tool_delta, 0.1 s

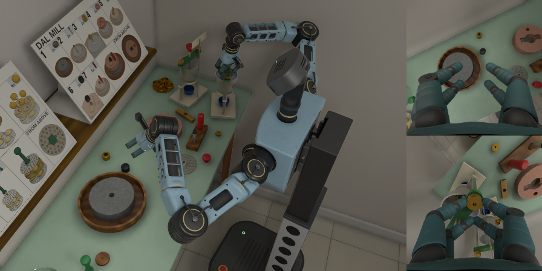R 148 1127 1419, -9 99 12, -86 -1 -51, 21, tips 19 -18 130, 19 19 131, -19 4 127, -19 -6 127. L -176 1086 938, -44 83 34, 71 10 70, 39, tips 18 27 131, 19 -28 131, -19 -27 131, -19 27 131. Base. Camera 1386, 3 73 68, 100 -4 0

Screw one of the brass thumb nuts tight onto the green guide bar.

R500500499501500506505t500497500i500504500m500503500r500496500 L500500500500500500501t500500500i500500500m500500500r500500500 B500500500
